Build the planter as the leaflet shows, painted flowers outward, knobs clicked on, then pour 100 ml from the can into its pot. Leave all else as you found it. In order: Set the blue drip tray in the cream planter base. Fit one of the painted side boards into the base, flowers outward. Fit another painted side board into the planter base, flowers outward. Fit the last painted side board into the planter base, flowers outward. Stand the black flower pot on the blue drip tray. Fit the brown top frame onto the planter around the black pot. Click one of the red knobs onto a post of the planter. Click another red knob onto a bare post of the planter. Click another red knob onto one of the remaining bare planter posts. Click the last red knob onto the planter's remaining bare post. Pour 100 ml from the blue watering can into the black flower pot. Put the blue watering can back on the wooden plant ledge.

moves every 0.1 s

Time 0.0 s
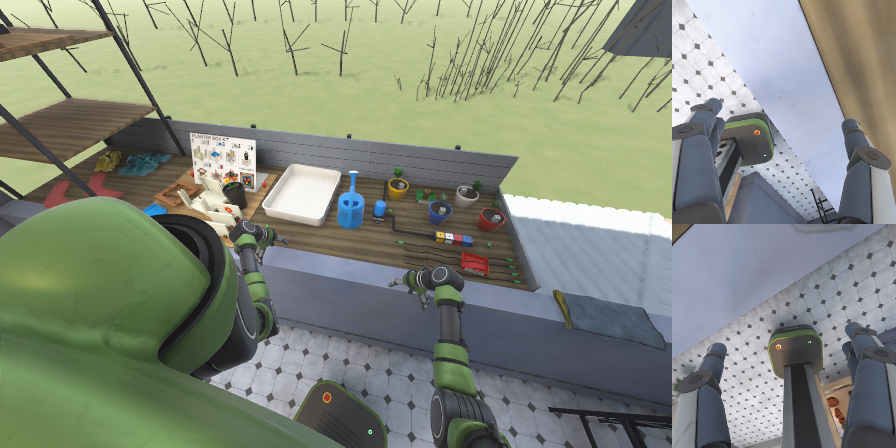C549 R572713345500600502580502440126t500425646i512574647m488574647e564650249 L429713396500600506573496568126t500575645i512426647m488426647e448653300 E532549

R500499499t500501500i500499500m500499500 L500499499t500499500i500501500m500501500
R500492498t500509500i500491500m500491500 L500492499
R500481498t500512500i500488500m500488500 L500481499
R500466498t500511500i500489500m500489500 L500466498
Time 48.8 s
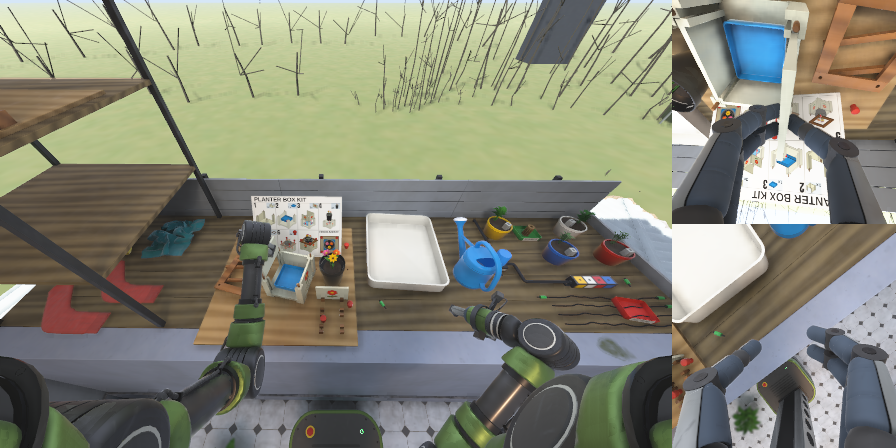C546 R598667316518591537583506445050t500466645i512533646m488533646e547659235 L434674385515593535403506525002t500510645i512491647m488491647e444652280 E500546

hold
hold
L499501499
L499502499
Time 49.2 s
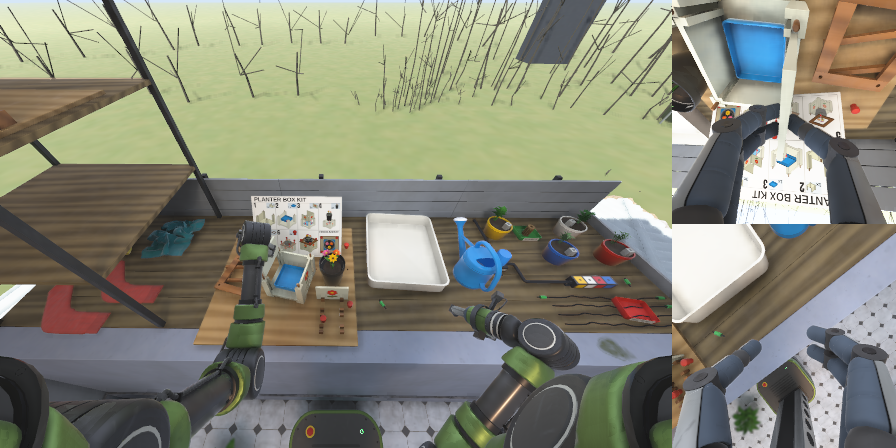C546 R598667316518591536583506445050t500466645i512533646m488533646e547659235 L433674385515592535403506525002t500510645i512491647m488491647e444652280 E500546

L499503499
L500503499
L500503498
L500503498
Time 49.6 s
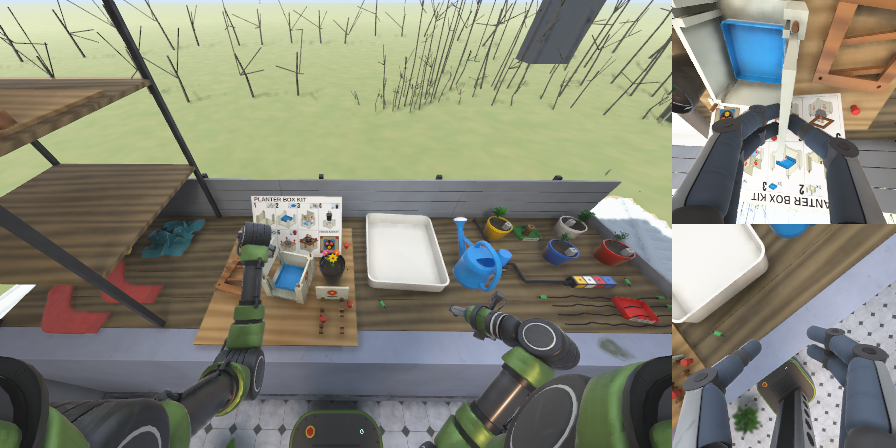C546 R598667316518591537583506445050t500466645i512533646m488533646e547659235 L433675385515592535403506525002t500510645i512491647m488491647e444652280 E500546

hold
L500502497
L500502498499500500500
L500503499497500501500
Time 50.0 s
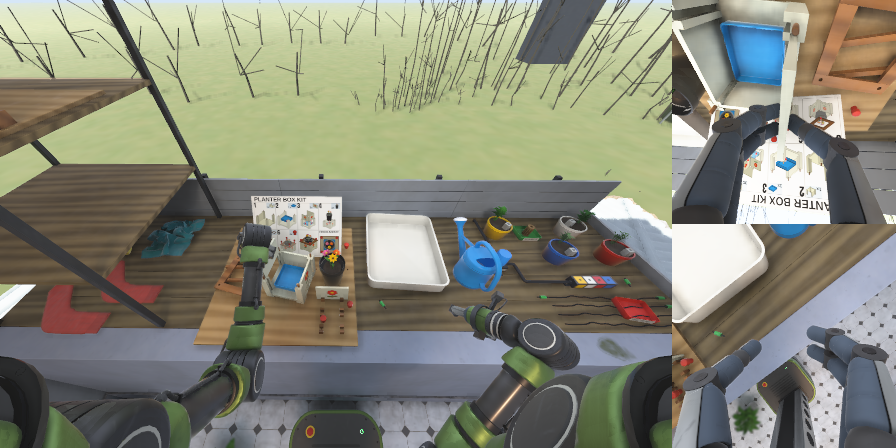C546 R598667316518591537583506445050t500466645i512533646m488533646e547659235 L433677385515593535403506525002t500510645i512491647m488491647e444652279 E500546

L500503501
L500504502496500501500
hold
hold
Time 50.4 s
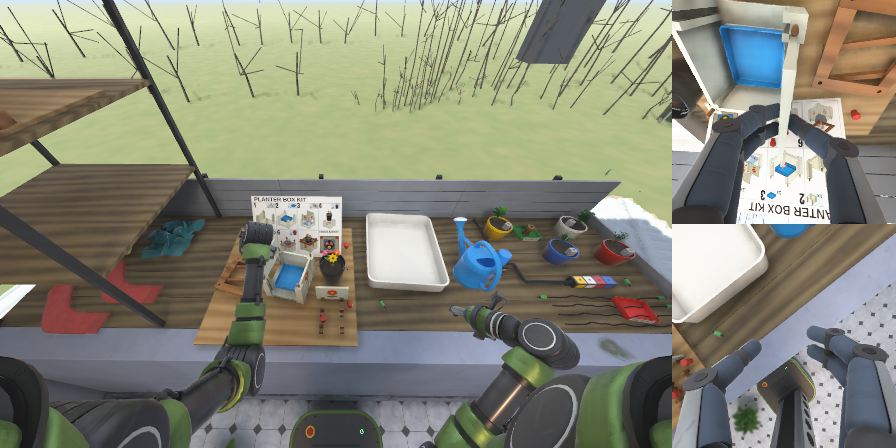C546 R598667316518591536583506445050t500466645i512533646m488533646e547659235 L433678385514594531403506525002t500510645i512491647m488491647e444651281 E500546

L500500499
hold
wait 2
L500509499
L500519499
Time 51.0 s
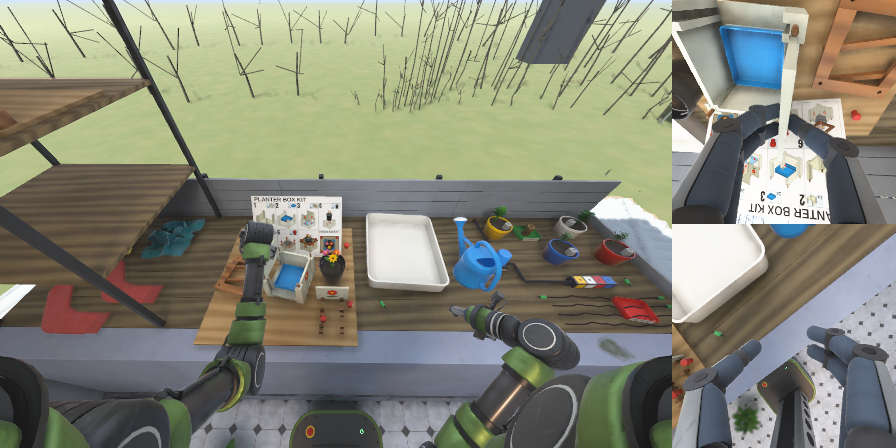C546 R598667316518591537583506445050t500466645i512533646m488533646e547659235 L433678385514594531403506525002t500510645i512491647m488491647e445651281 E500546

L500529499
L500534499
L500537499500500500500
L500538499
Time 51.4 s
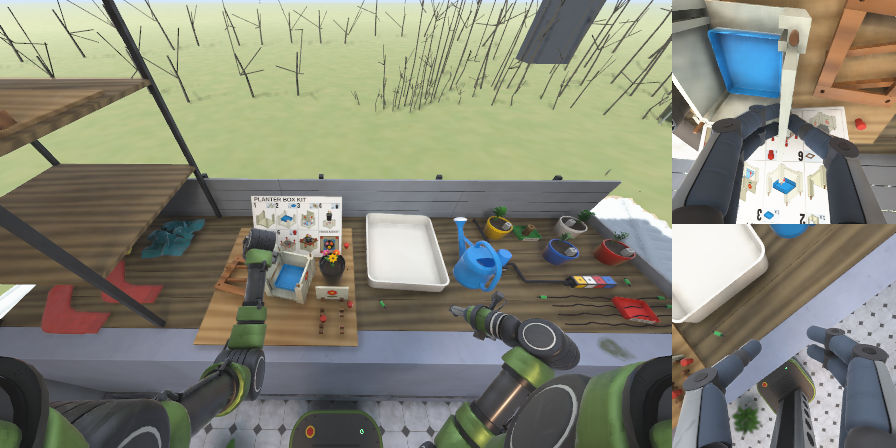C546 R598667316518591536583506445050t500466645i512533646m488533646e547659235 L433688386514594531403506525002t500510645i512491647m488491647e445652279 E500546

L500533499
L500527499
L500520499
L500516499
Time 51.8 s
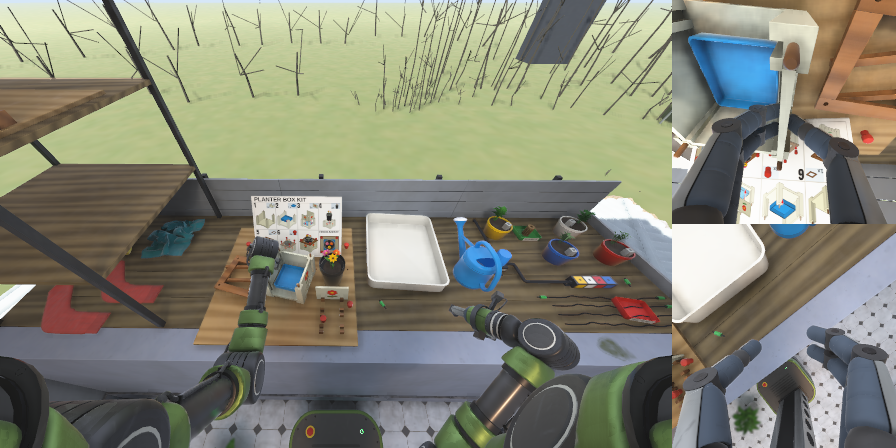C546 R598667316518591536583506445050t500466645i512533646m488533646e547659235 L434698386514594531403506525002t500510645i512491647m488491647e445653278 E500546

hold
Lt500484492i500518491m500516492
hold
hold
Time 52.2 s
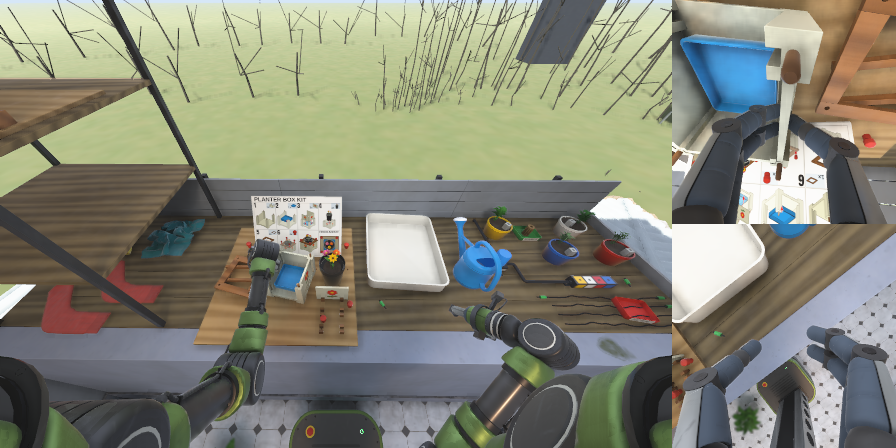C546 R598667316518591537583506445050t500466645i512533646m488533646e547659236 L434700386514594531403506525002t500510645i512491647m488491646e445653278 E500546

R492500502503493496500t500508500i500492500m500492500 Lt500492497i500509496m500508497
R483500506507485491500t500512500i500489500m500489500 L499499499t500499500i500500501m500500501
R471500512512474483500t500512500i500488500m500488500 L499489498t500501500i500498500m500498500
R462500517516466477500t500503500i500498500m500498500 L498477497499498500500t500502500i500497500m500497500
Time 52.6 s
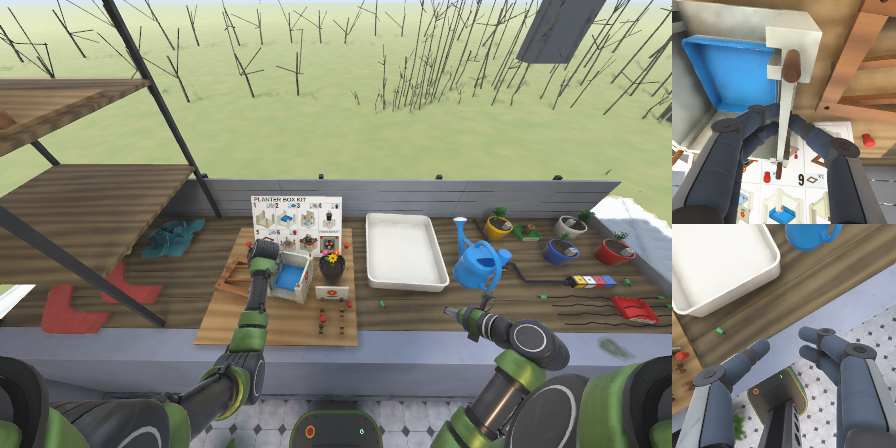C546 R594667318520588544590502456031t500476645i512524646m488524646e544658232 L433700386514594531403506525005t500512646i512490648m488489647e444653278 E500546

R457501523518460472500t500510497i500492498m500492498 L494460493499495500500t500503499i500496499m500496499
R457501526520457469500t500502500i500499500m500499500 L490447488499491501500t500507500i500492500m500493500
R459501529521457469500t500511497i500492498m500492498 L483439479499485501500t500506500i500493500
R462502531521457469500t500499501i500500501m500500501 L477437471498480501500i500495500
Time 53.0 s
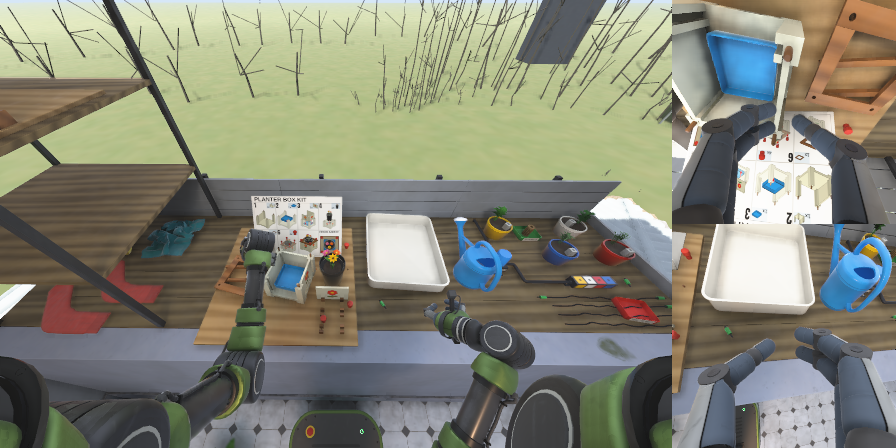C546 R580667328519567571596473500018t500483644i512519645m488519645e541656223 L430684382510594531401506515018t500518645i512482647m488483647e445653278 E500546

R464502532521459470500t500504499i500496500m500496500 L468443462498476501500i500499500
R466501533521460470500t500510496i500492498m500492498 L461452455498473502500
R467501533521461471500t500497502i500501501m500501501 L455466448499472502500
R468501532520463472500t500494502 L451477443500472502500
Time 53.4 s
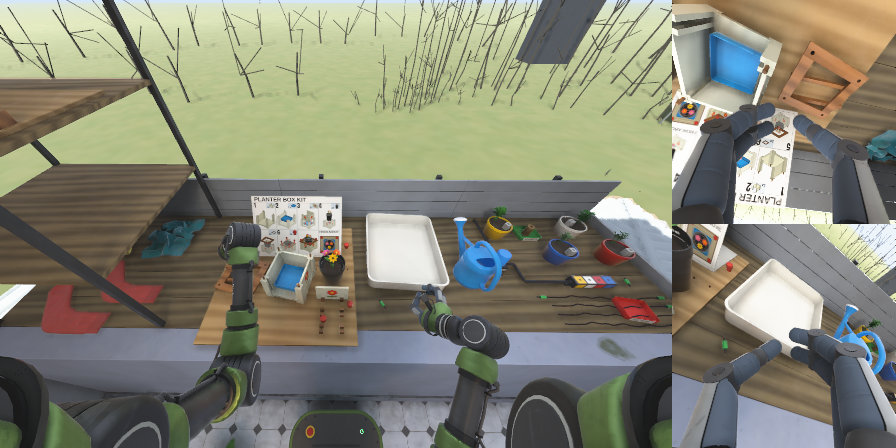C546 R569667339502546589576442528011t500487643i512515645m488515645e543655220 L418669369500595532401504487020t500519645i512482647m488482647e443653277 E500546

R469501531520464472500i500505502m500505502 L448488440501473502500
R470501530519466473500 L447495438501473502500
R472501529520467473500 L446499437502473501500
R472501528519468474500 L447499438502474501500
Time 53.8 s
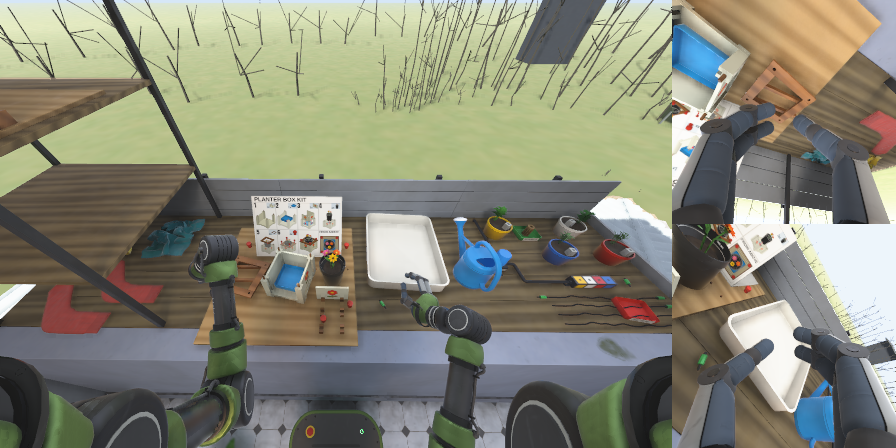C546 R560667349479529593543417535021t500480645i512519647m488519647e548657224 L401667350490594532409504459020t500519645i512482647m488482647e441656268 E500546

R473501525520469474500 L447500438503474502500
R472500521520470474500 L448500439503474502500
R470500514520470475500 L450500441504476502500
R469500508519471475500 L454500446504478502500
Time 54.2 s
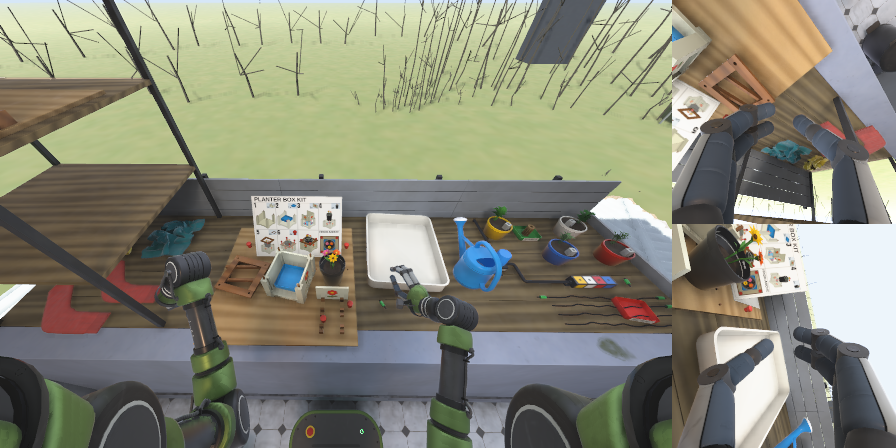C546 R550667356456518588508403524022t500480645i512519647m488519647e552658230 L385667332480593532423505437020t500519645i512482647m488482647e440658258 E500546

R468500503518471476500 L462499455504482502500
R468500501518472476500 L472499466503486501500
R468499500518472476500 L483499479502491501500
R467499500518472476500
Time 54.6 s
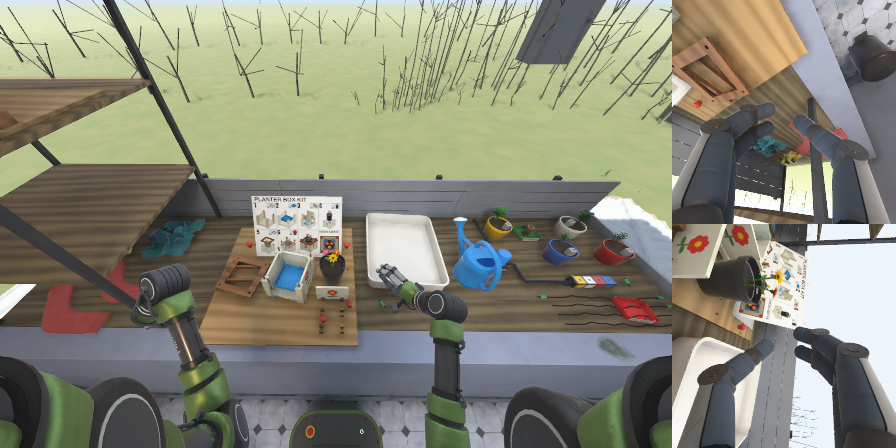C546 R541667356438516576482402506022t500480645i512519647m488519647e553659233 L377667322475591531432506427020t500519645i512482647m488482647e440659253 E500546

R468499499519472475500
R467499499519472475500
R467499499520471475500
R467499499521471474500
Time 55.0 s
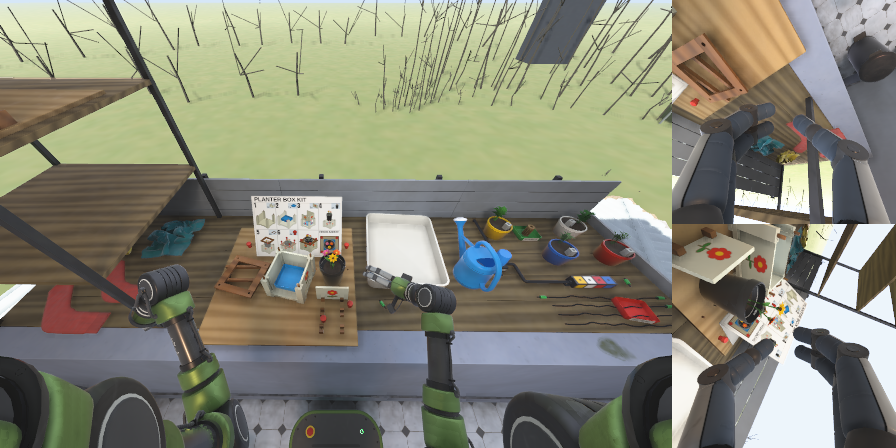C546 R529667356420523556457414474022t500480645i512519647m488519647e555659236 L376667321474591531433506426020t500519645i512482647m488482647e440659253 E500546

R468503500521470474500
R470507502521469473500
R473516505521468471500
R476524507520467469500
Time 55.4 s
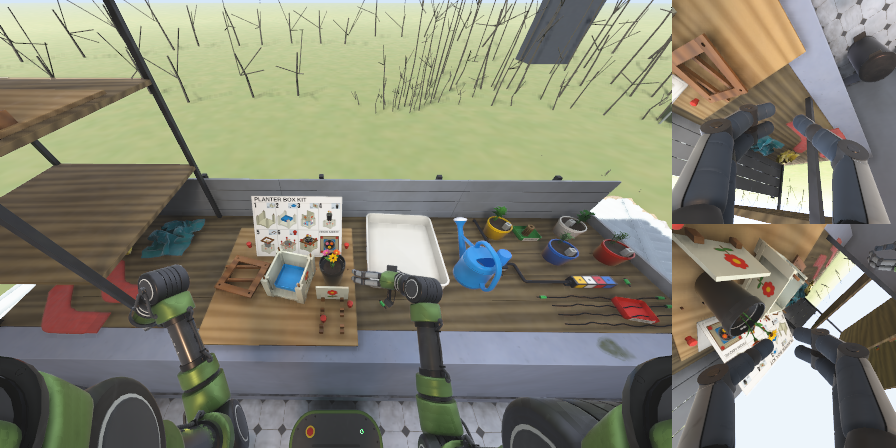C546 R519671357414537535449438441022t500480645i512519647m488519647e556659242 L376667322474591531433506426020t500519645i512482647m488482647e440659253 E500546

R479532509520466467500
R480535510520465466500
R480538510521463465500
R479539510521462464500
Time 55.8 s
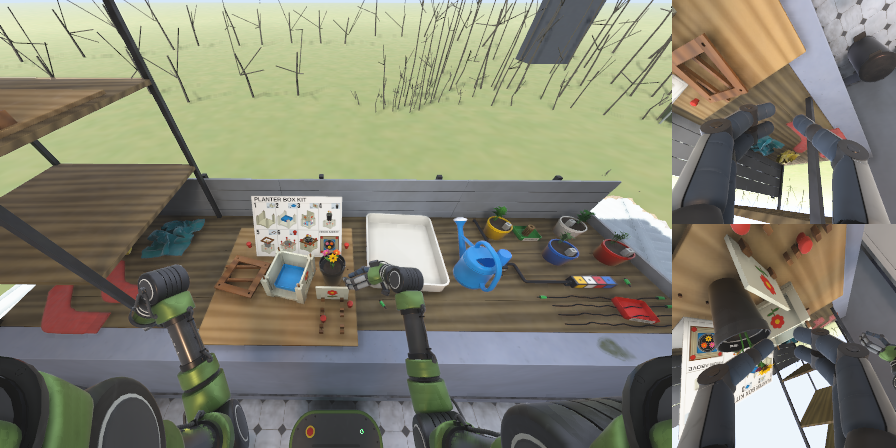C546 R513682359423562514461470413022t500480645i512519647m488519647e556659250 L376667321474591531433506426020t500519645i512482647m488482647e440659253 E500546

R479539510520462464500
R480538509518463466500
R484536507514470474500
R490532504509479482500
